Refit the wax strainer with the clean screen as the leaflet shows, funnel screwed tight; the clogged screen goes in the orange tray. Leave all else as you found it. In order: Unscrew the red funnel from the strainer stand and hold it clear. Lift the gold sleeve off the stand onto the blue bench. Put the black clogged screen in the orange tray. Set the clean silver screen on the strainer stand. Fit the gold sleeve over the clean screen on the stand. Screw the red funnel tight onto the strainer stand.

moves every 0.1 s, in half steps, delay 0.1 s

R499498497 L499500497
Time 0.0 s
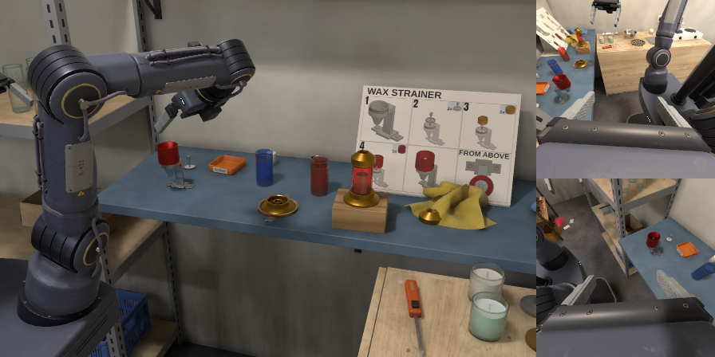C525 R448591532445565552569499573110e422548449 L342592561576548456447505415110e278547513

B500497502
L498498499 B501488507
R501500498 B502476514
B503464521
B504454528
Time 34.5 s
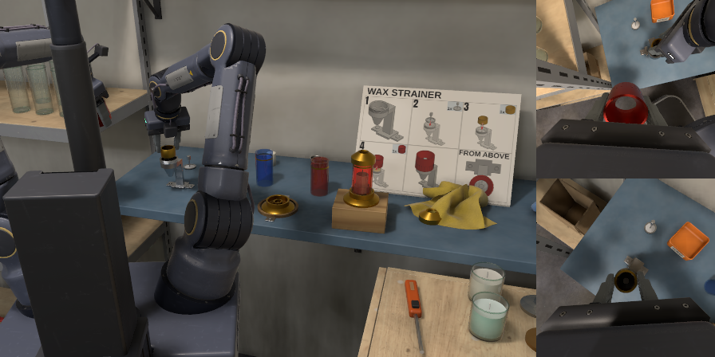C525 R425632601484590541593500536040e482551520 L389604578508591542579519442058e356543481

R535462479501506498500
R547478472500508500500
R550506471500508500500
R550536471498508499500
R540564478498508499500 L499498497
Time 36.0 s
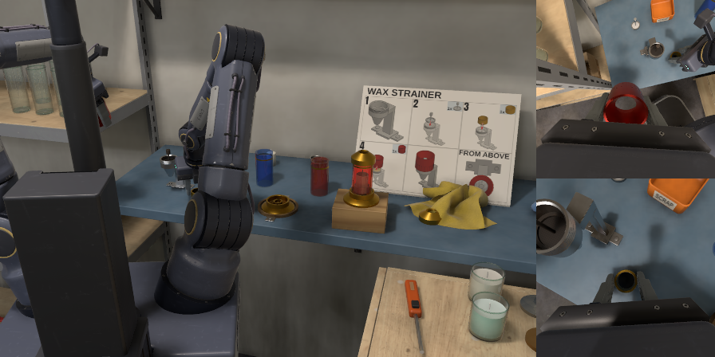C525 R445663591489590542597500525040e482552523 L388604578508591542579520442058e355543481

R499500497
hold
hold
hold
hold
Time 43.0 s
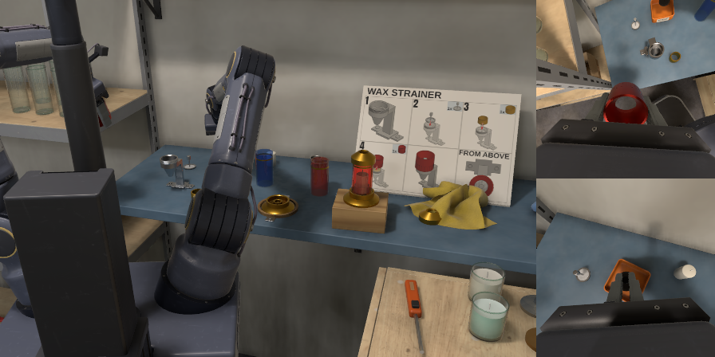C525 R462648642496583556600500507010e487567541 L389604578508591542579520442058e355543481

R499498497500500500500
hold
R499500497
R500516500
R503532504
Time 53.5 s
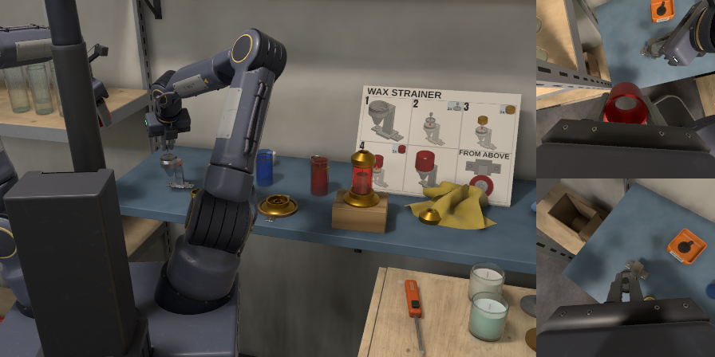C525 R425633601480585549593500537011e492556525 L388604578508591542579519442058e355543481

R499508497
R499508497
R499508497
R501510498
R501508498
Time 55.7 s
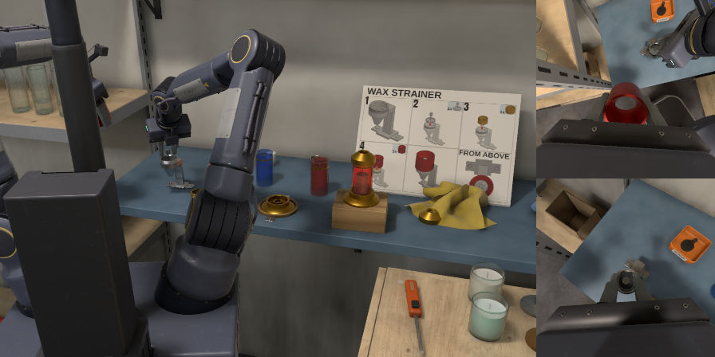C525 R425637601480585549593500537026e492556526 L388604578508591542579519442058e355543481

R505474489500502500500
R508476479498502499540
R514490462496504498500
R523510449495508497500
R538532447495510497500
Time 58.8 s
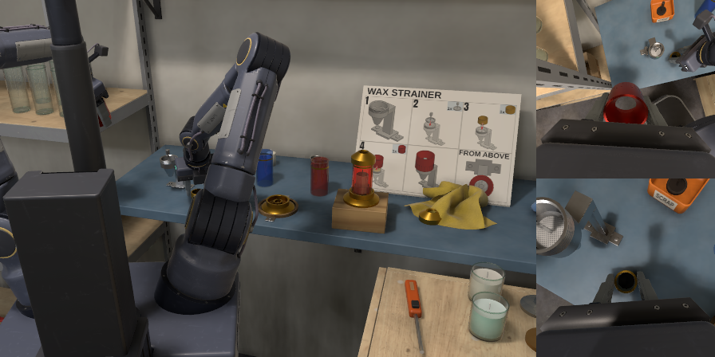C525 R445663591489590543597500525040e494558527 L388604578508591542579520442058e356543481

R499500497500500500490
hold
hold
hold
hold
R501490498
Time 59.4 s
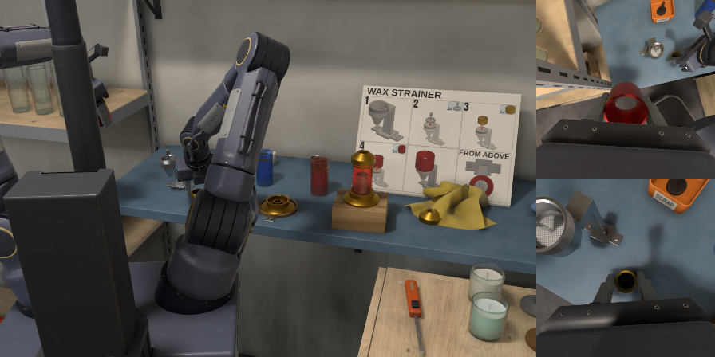C525 R445663591489590543597500525040e494558527 L388604578508591542579520442058e356543481

R499476497
R496456498
R493442496
R483426494500498500500
R473416491500496500500
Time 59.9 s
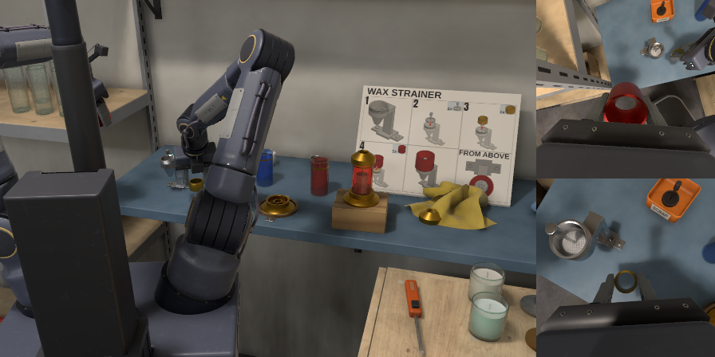C525 R443651590489590543597500525040e497555520 L389604578508591542579520442058e355543481

R463412488500496500500
R457414487500496500500
R453420499500494500500
R455434518500492500500
R456454538500490500500
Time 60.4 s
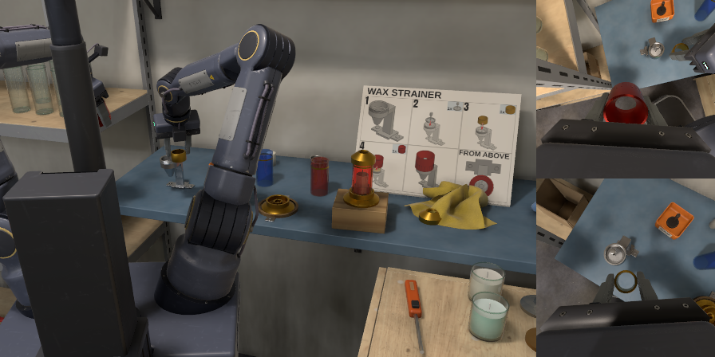C525 R432629590487590542595500531040e495552516 L388604578508591542579520442058e356543481

R463478551500490500500
R471500548500492500500
R480520535502496501500
R490532520502498501500
R497534505
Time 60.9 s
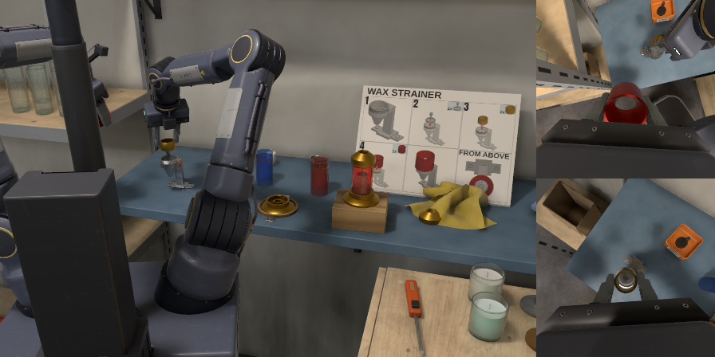C525 R425630601484590541593500536040e491557528 L388604578508591542579519442058e355543481

R501526498
R502514496
R501504498
hold
hold
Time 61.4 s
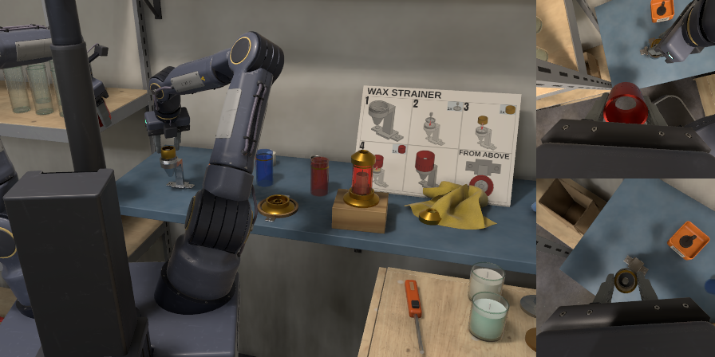C525 R425635602484590541593500536040e491558529 L388604578508591542579519442058e355543481

R499498497
hold
R499502497
R499506497
R499508497
R501508498
R502508496
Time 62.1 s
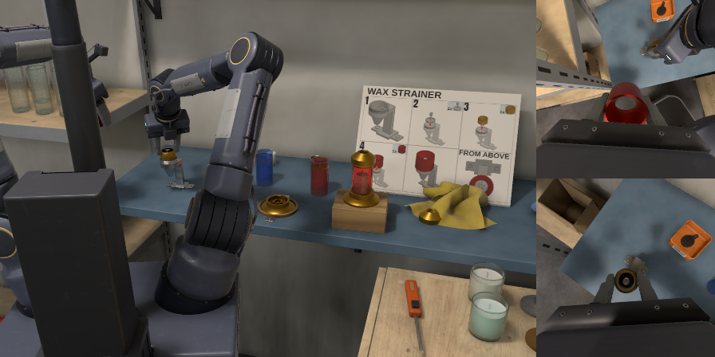C525 R425636602484590541593500536040e490558529 L388604578508591542579520442058e355543481

R502508496
R501508498
R499508497
R499504497
hold
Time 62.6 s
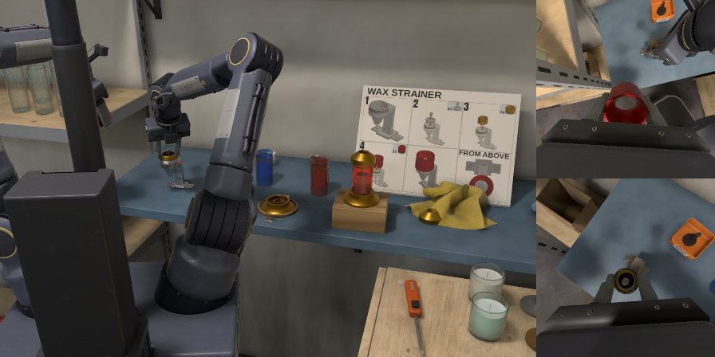C525 R425639601484590541593500536040e490559530 L388604578508591542579520442058e355543481

hold
R501498498
hold
hold
hold
R499498497500500500516
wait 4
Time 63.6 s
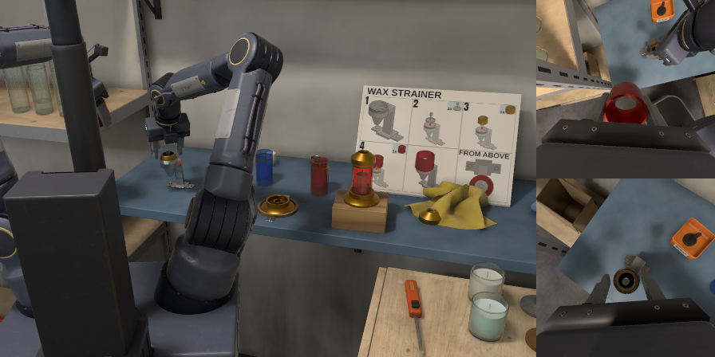C525 R425638601484590541593500536056e490559530 L388604578508591542579519442058e355543481

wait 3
R502490496500500500509
R504478493500500500517 L501498498
R516462490503502499500 L510504503497498501500
R530452490503506499526 L524510510493494501500
R553462497502512501500 L543522522487492500500
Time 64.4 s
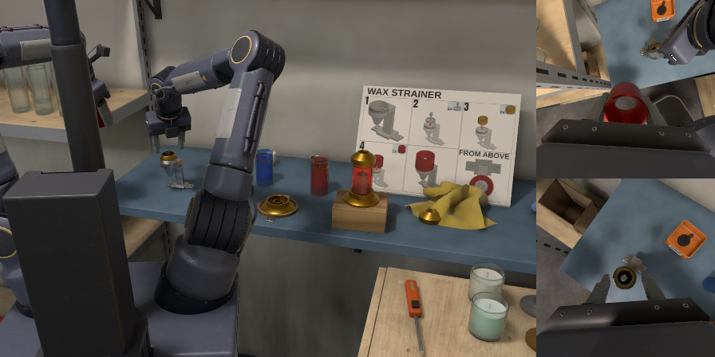C525 R428631600485590542594499534056e493556525 L391605579507592539581518444058e362542482

R575474506504516502534 L557532533481488502500
R592486513504520500500 L567540540477486502500
R600490514504524500540 L575546542475484501500
R603492514504526500531 L579548544473484500500
R603492514506524501525 L579546544473484500500
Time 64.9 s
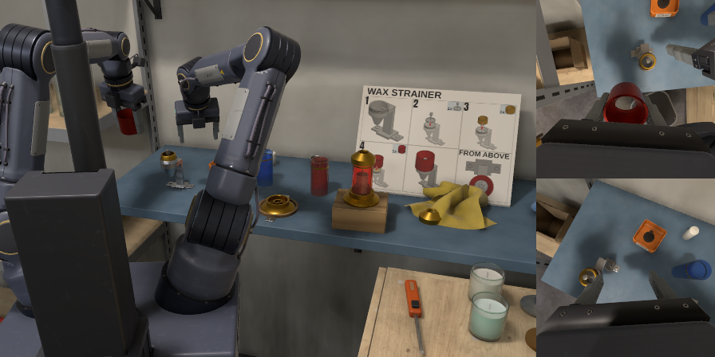C525 R453627603493588547599499515096e500553514 L410617591501598518587508452058e393548504

R603494514506524501500 L570548539476484499500
R603494514504524500503 L561550535480486499500
R592492513504522500500 L542552523487492500500
R587492510504522500500 L527556513491494500500
R563496507504516500500 L511548505
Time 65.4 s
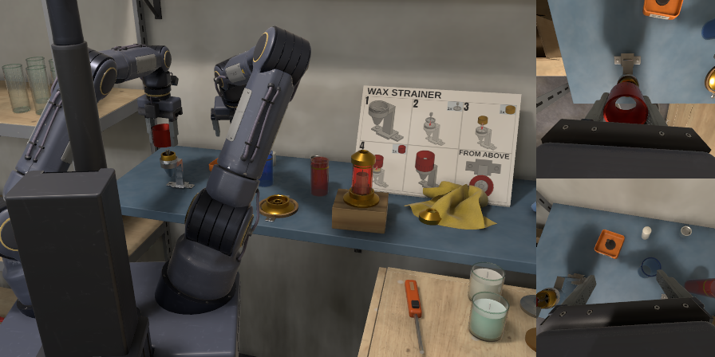C525 R480626607503585552600500493110e504552506 L425632599499600500592501461058e407562523

R538496504503510499500 L502540501
R518496500501506498500 L496526498
L496512498
L498504499
hold
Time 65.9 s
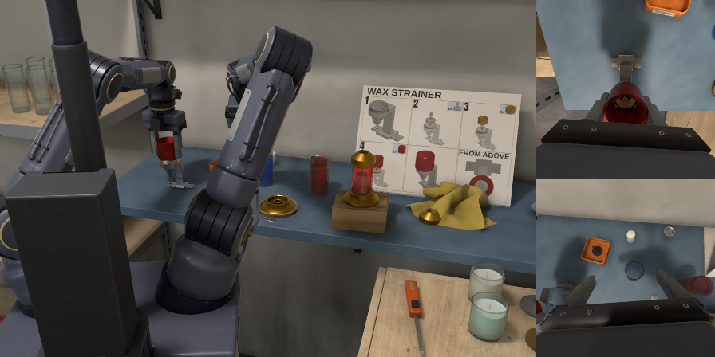C525 R486626608506585553599500488110e504552506 L425639600500600500592500461058e408564524

hold
L497496496
hold
hold
R496498498
R495498497
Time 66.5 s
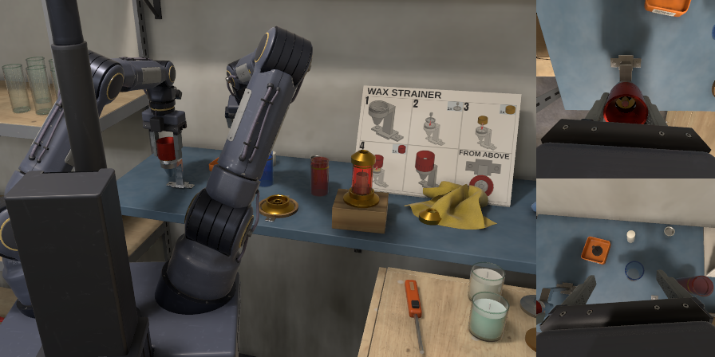C525 R486626608506585552599500488110e504552506 L425639599500600500592500461058e408564524

hold
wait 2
L498500499
L498504499
L497506496
L497506496
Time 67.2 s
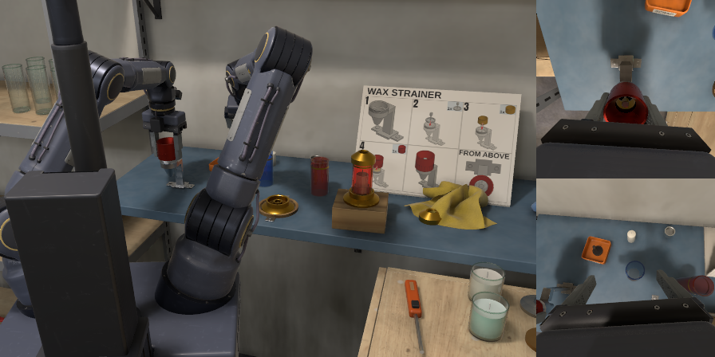C525 R485626608506585553599500488110e504552506 L425640600500600500592500461058e408564525

L499504497
L498506499
hold
R498498499
R498498499
hold
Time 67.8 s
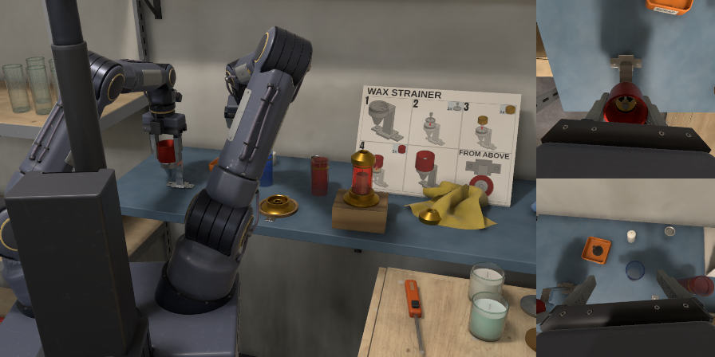C525 R485626608506585553599500488110e504552506 L425641599500600500592500461058e408564525

hold
L496502498500546500500
L496504498500592500500
L496504500500608500500
L497504501500608500500
L498502499500608500500
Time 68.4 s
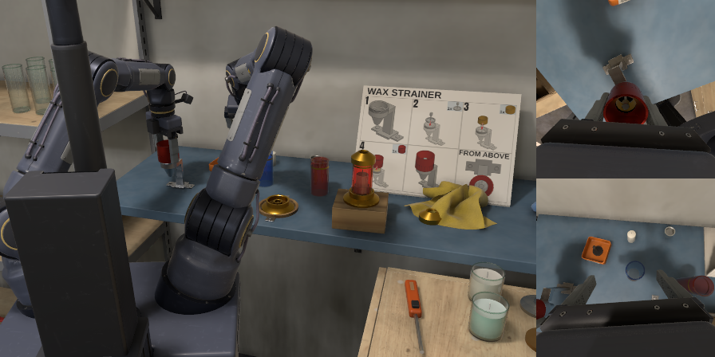C525 R485626608506585553599500488110e504552506 L425641600500600500551500414058e402563527

L498502499500608500500
L498502499500610500500
L498502499500610500500
L500502500500608500500
L500502500500610500500
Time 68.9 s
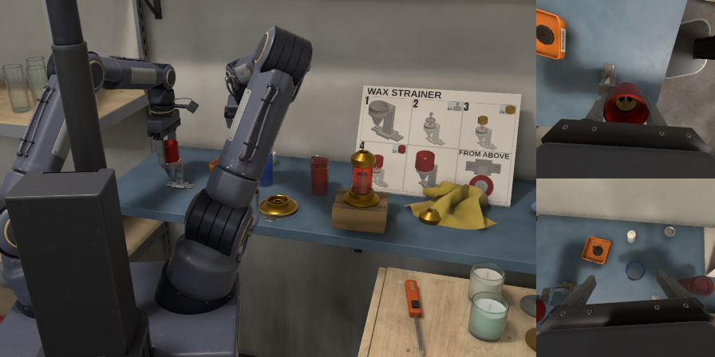C525 R485626608506585553599500488110e504552506 L425641600500600500453500412058e394562531

L501502498500608500500
L501502498500610500500
L501502498500608500500
L499502497500608500500
L500502496500608500500
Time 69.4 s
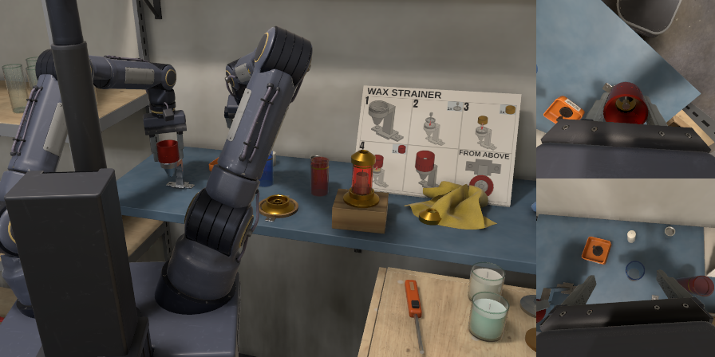C525 R485626608506585553599500488110e504552506 L425641601500600500401500485058e389562534

L500502496500610500500
L500502496500610500500
L498502495500606500500
L498502495500610500500
L498502495500610500500
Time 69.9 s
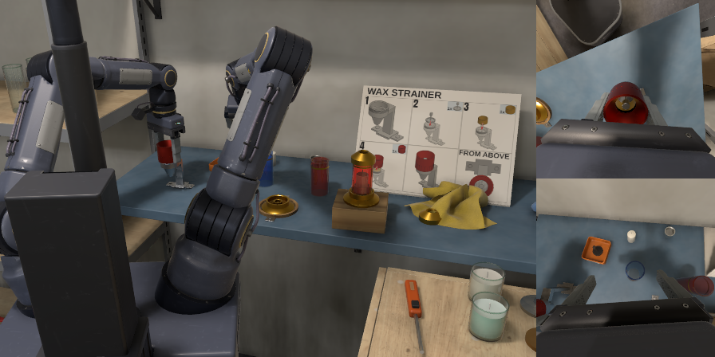C525 R485626608506585553599500488110e504552506 L426642600500600500444500583058e381564538

L498502495500606500500
L497502496500606500500
L496502496500608500500
L496502496500608500500
L496502496500610500500
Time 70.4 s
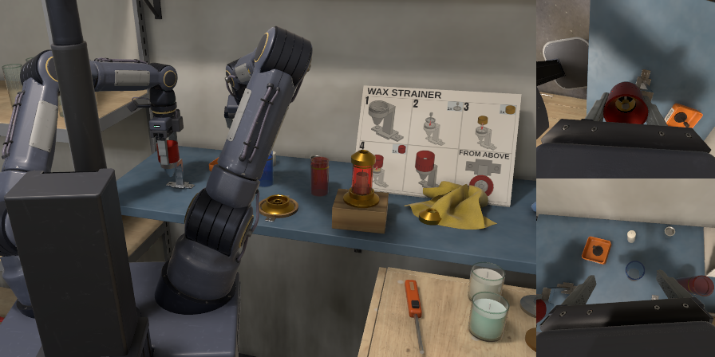C525 R485626608506585553599500488110e504552506 L426642600500600500540500591058e376567541

L495502497500608500500
L495502497500608500500
L495502497500608500500
L495502497500606500500
L496502498500608500500
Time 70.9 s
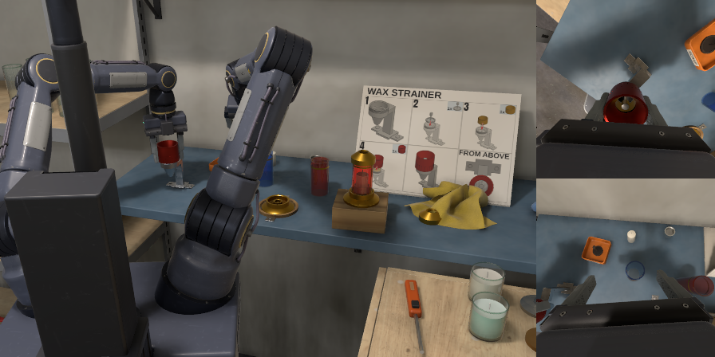C525 R485626608506585553599500488110e504552506 L425642599500600500599500513058e371570545

L496502500500610500500
L496502500500602500510
L496502498500564500500
hold
hold
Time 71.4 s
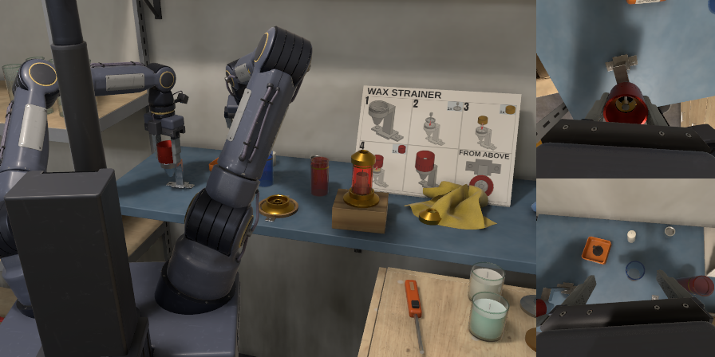C525 R485626608506585553599500488110e504552506 L425642600500600500578500438058e368573547

hold
L498500499
L499498497501492498500
L499498497501456498500
L499498497500416500500
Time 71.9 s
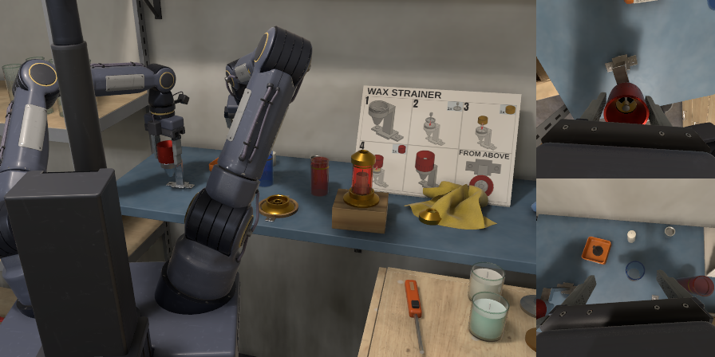C525 R485626608506585553599500488110e504552506 L425642599500600500583500444068e368572547

L501498498500398500500
L501498498500396500500
L501498498500394500500
L503498499500396500500
L501498498500396500500
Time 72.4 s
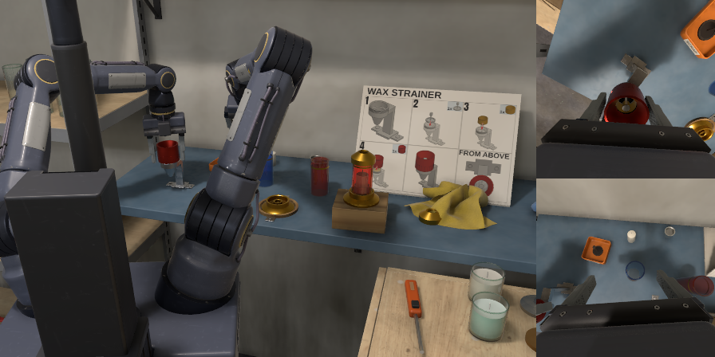C525 R485626608506585553599500488110e504552506 L425642600500600500593500536068e373568543

L499498497500396500500
L501498498500396500500
L500498500500396500500
L497498501500396500500
L498498499500394500500
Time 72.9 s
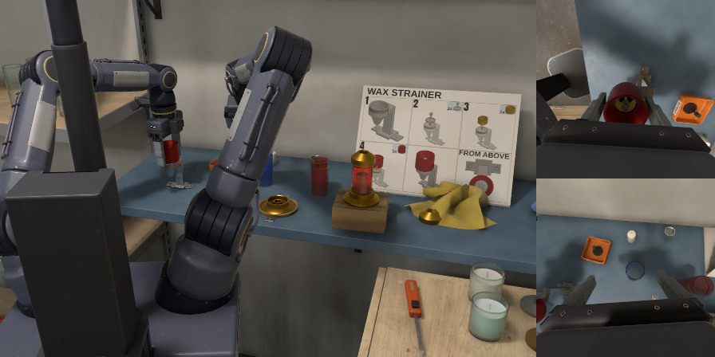C525 R485626608506585552599500488110e504552506 L426642600500600500520500598068e378566540

L498498499500396500500
L498498499500396500500
L497498501500396500500
L497500501500398500500
L496500498500396500500
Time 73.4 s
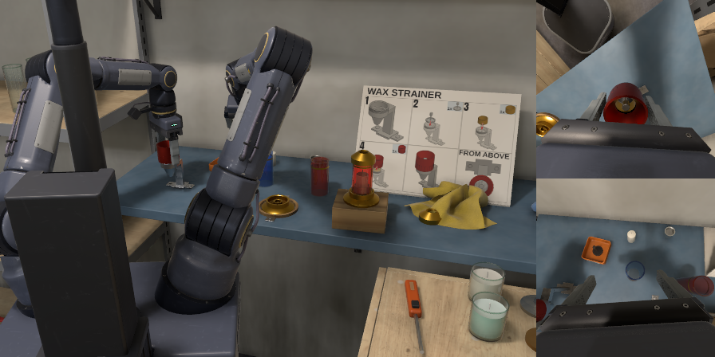C525 R485626608506585553599500488110e504552506 L426642601500600500429500570068e384564537

L496498498500394500500
L496498498500394500500
L496498498500396500500
L496498498500396500500
L496498498500398500500e530498486
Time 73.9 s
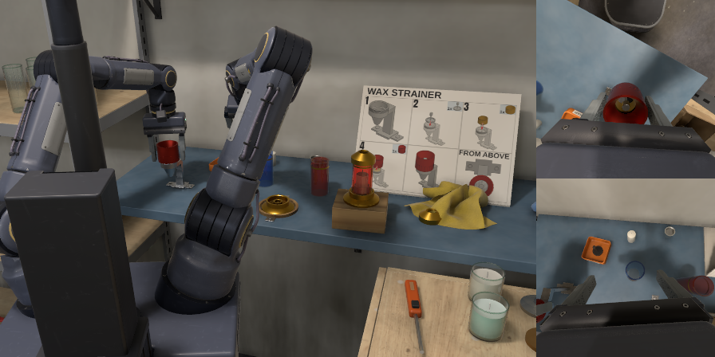C525 R485626608506585552599500488110e504552506 L425642601500600500403500477068e390562534

L497498496500394500500
L498498495500396500500
L496500496500394500500
L497500496500396500500
L497498496500398500500
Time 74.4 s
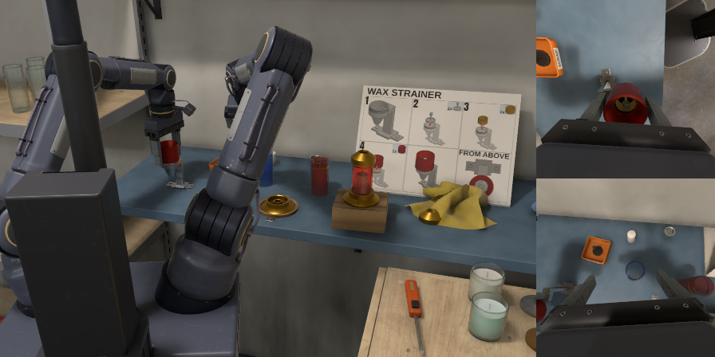C525 R485626608506585552599500488110e504552506 L425642600500600500468500405068e397562530

L498498495500398500500
L498498495502394501500
L499498497502394501500
L500498496500396500500
L500500496500402500500
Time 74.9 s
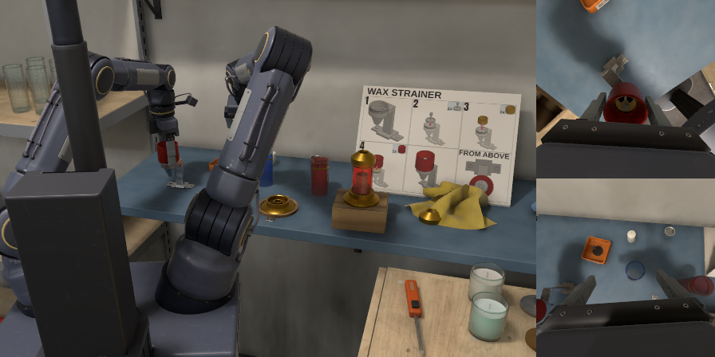C525 R485626608506585552599500488110e504552506 L425642600500600500563500422068e405563526

L499500497500442500500
hold
L496498498500498500500
L496498498500500500460
L498498499500500500460
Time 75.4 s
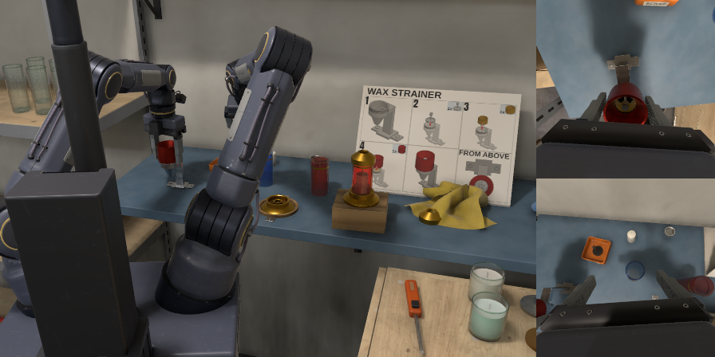C525 R485626608506585553599500488110e504552506 L425642600500600500586500449068e407564526

L498498499500500500460
hold
L497498496501500498460
L497498496501500498490
L497498496500500500490
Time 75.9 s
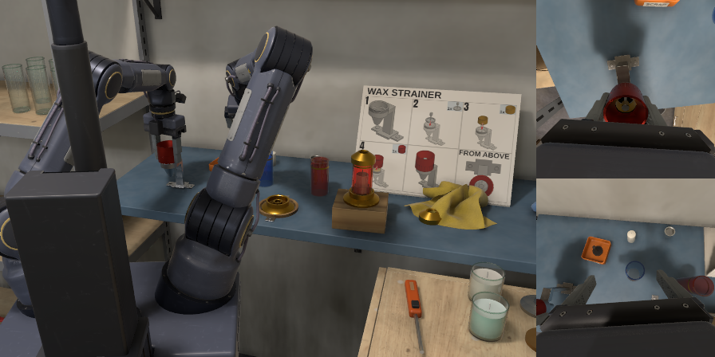C525 R485626608506585553599500488110e504552506 L425642600500600500586500449058e407564525

L497498496500500500490
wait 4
L496498498500546500500
L496498498500590500500
L496498498500604500500
L496498498500602500500
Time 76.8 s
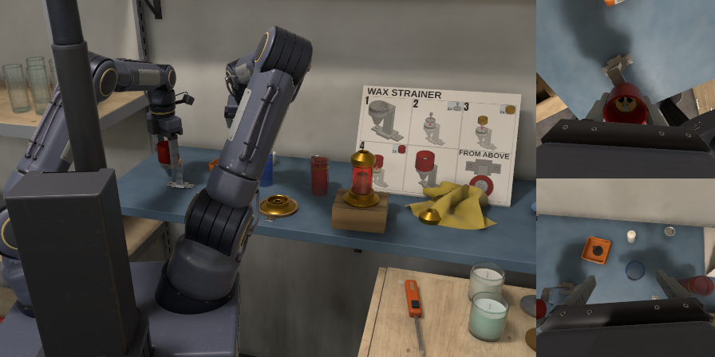C525 R485626608506585553599500488110e504552506 L425642600500600500548500413058e403563527

L496498498500606500500
L496498498500604500500
L498498499500606500500
L498498499500604500500
L498498499500606500500
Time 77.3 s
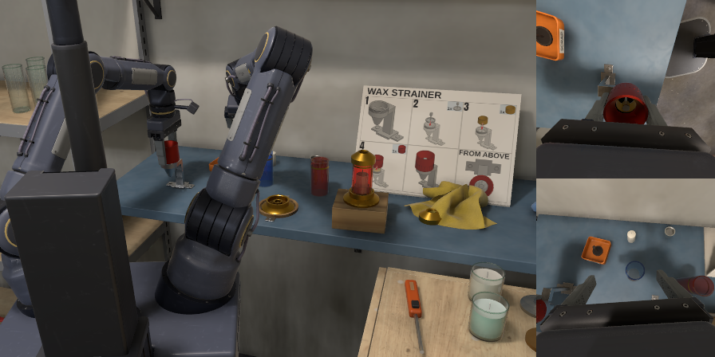C525 R485626608506585553599500488110e504552506 L425642600499600500452500412058e395562531

L498498499498606499500
L498498499498604499500
L498498499498606499500
L499498497498604499500
L499498497500604500500
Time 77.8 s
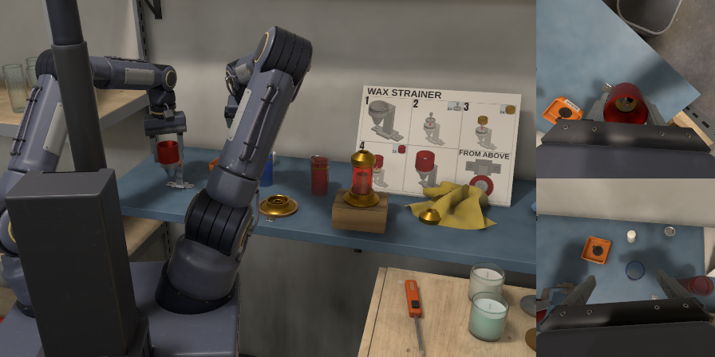C525 R485626608506585553599500488110e504552506 L425642601500600501400500493058e388562534

L499498497500604500500
L499498497500604500500
L499498497500604500500
L499498497500606500500
L499498497500604500500
